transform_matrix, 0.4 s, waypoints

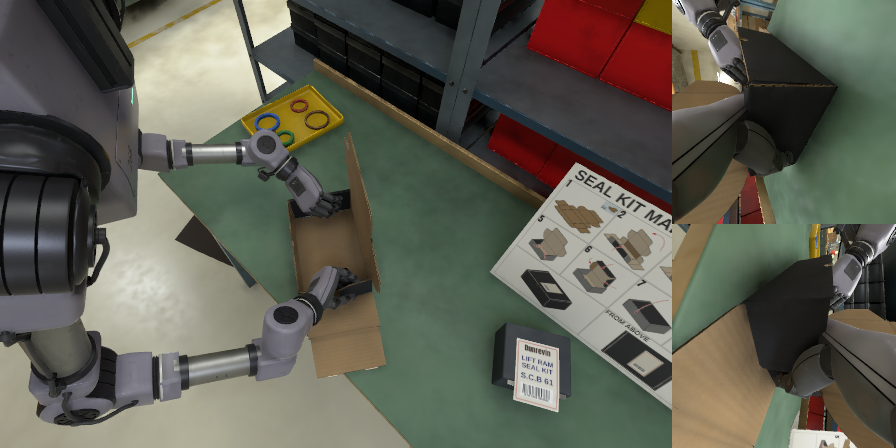R 337 -139 25, 73 -8 -68, 10 99 -1, 0, tips 13 38 124, 21 51 124, 5 52 124, -11 53 121, -29 52 110. L 356 99 30, 71 0 -70, 4 100 4, 4, tips 12 -37 123, 21 -56 124, 5 -56 124, -12 -56 122, -30 -56 109. Base. Camera 275 -452 841, 8 52 -85, 96 -26 -6
right matrix: -0.679 0.100 0.728 0.337 0.060 0.995 -0.080 -0.139 -0.732 -0.011 -0.681 0.025; gripper: 0.000; thumb: 0.013 0.038 0.124; index: 0.021 0.051 0.124; middle: 0.005 0.052 0.124; ring: -0.011 0.053 0.121; little: -0.029 0.052 0.110
left matrix: -0.703 0.043 0.710 0.356 0.060 0.998 -0.001 0.099 -0.709 0.042 -0.704 0.030; gripper: 0.004; thumb: 0.012 -0.037 0.123; index: 0.021 -0.056 0.124; middle: 0.005 -0.056 0.124; ring: -0.012 -0.056 0.122; little: -0.030 -0.056 0.109
base: 0.000 0.000 0.000

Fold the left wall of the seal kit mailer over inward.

right matrix: -0.681 0.096 0.726 0.334 0.065 0.995 -0.071 -0.138 -0.730 -0.001 -0.684 0.028; gripper: 0.002; thumb: 0.013 0.037 0.124; index: 0.021 0.052 0.124; middle: 0.005 0.054 0.125; ring: -0.011 0.055 0.122; little: -0.029 0.054 0.110
left matrix: -0.678 0.032 0.734 0.355 0.065 0.998 0.017 0.100 -0.732 0.059 -0.679 0.023; gripper: 0.000; thumb: 0.019 -0.068 0.108; index: 0.020 -0.041 0.118; middle: 0.005 -0.050 0.121; ring: -0.012 -0.050 0.120; little: -0.030 -0.054 0.109
